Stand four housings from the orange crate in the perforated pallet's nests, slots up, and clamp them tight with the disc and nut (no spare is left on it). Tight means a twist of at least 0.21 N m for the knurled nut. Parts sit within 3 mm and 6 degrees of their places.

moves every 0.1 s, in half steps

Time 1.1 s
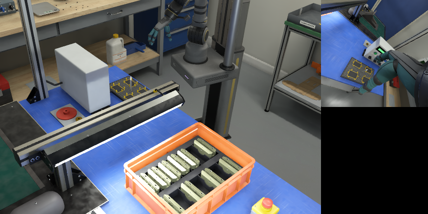C537 R503688634500600500410500457081t513490603i518589604m503590605e556653719

R499500502
B501502501
B503508503
B506517506
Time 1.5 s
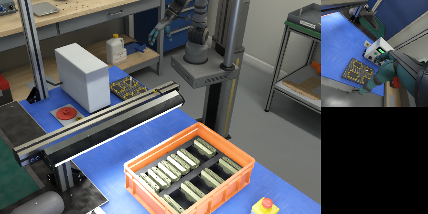C537 R504688632500600500410500457081t513490603i518589604m503590605e556653718

R498500496 B509527510
B511536513
B514544516
B516550518
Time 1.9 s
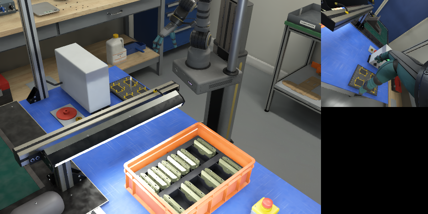C537 R510688613500600500412500453081t513490603i518589604m503590605e558653704

B518556520
B519562522
B521567524
B522570526
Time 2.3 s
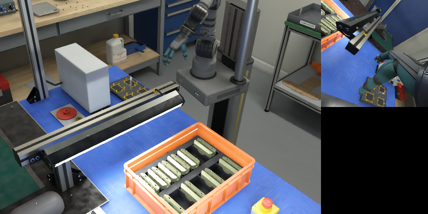C537 R521688583500600500415500448081t513490603i518589604m503590605e563653678

B522571526
B522572526
B522571526
B522570525
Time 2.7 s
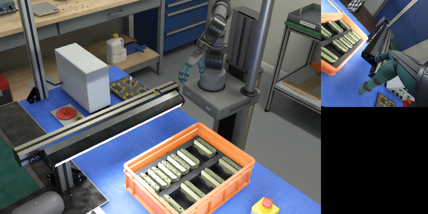C537 R537688550500600500419500441081t513490603i518589604m503590605e572653647

B521566524
B520562522
B518557521
B516551518
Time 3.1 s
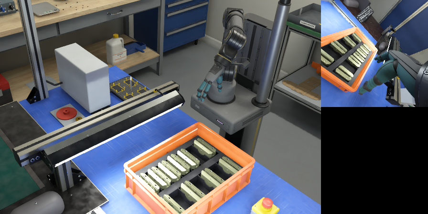C537 R552688522500600500423500437081t513490603i518589604m503590605e581653621

B514543516
B511535513
B509527510
B506518506
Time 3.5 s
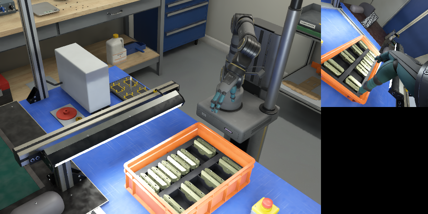C537 R561688508500600500425500434081t513490603i518589604m503590605e587653606

B503508503
hold
hold
hold
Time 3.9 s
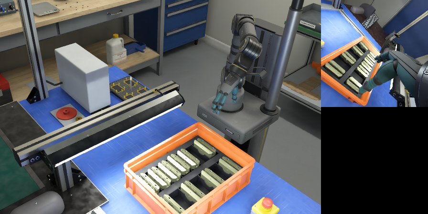C537 R561688507500600500425500434081t513490603i518589604m503590605e588653604

hold
hold
hold
R490508487t500504501i500496501m500496500
R480520468t500510501i500490501m500490500
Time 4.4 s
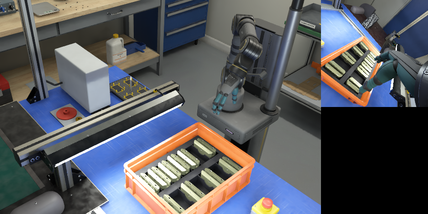C537 R561689506500600500425500434081t513492604i518586605m503587605e588653603

R465538442499500502500t500511501i500488501m500488500
R452552420497500503500t500513500i500488500m500488500
R443562406t500503500i500499500m500499500
R440568397496500502500t500516500i500491500m500495500
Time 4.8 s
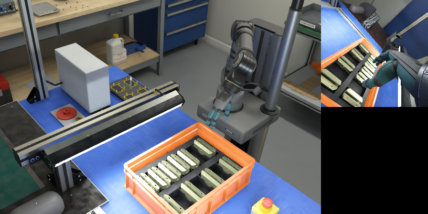C537 R553697492499600499425499434060t513504605i518575606m503577605e586654592

R438570396495500503500t500503500i500497500m500496500
R437570395t500512500i500493500
R437570395495500503500t500497500i500501500
R438572393495498503500m500499500
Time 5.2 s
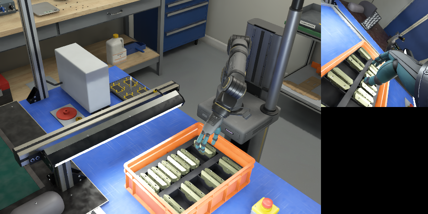C537 R543710474497600498425496434047t513511605i518570606m503572605e581662573

R440576397
R443582406496498505500
R457596427
R472604453
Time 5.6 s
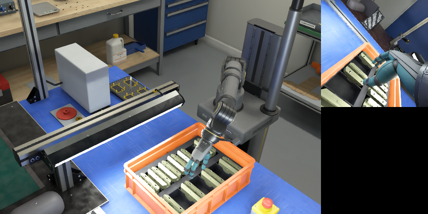C537 R535725459495600497426494433051t513508605i518571606m503572605e575678557

R485594477496500502500
R494570492
R498538499
R500516500
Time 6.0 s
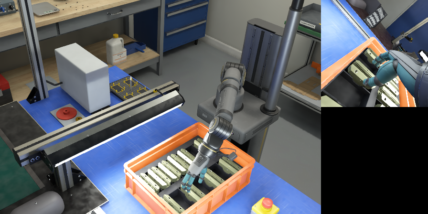C537 R533736457495600495426493433051t513508605i518571606m503572605e574682554

hold
R499500502
hold
R499502502
R497516503
R496532502
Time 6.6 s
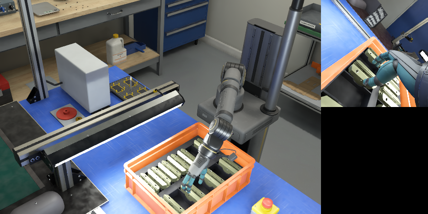C537 R534737457495600495426493433051t513508605i518571606m503572605e574683554

R496544502
R496544502
R499530502
hold
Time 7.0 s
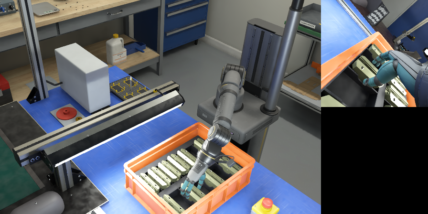C537 R533744457495600495426493433051t513508605i518571606m503572605e574684553

hold
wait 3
R497498503
hold
hold
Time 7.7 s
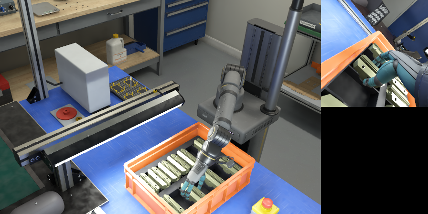C537 R533745457495600495426493433051t513508605i518571606m503572605e575684553

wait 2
Rt500504500i500496500m500494500
Rt500509500i500490500m500489500
Rt500510500i500490500m500488500
Rt500509500i500495500m500495500
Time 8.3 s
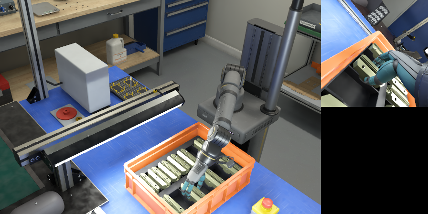C537 R533745457495600495426493433038t513513605i518564606m503564606e575684553

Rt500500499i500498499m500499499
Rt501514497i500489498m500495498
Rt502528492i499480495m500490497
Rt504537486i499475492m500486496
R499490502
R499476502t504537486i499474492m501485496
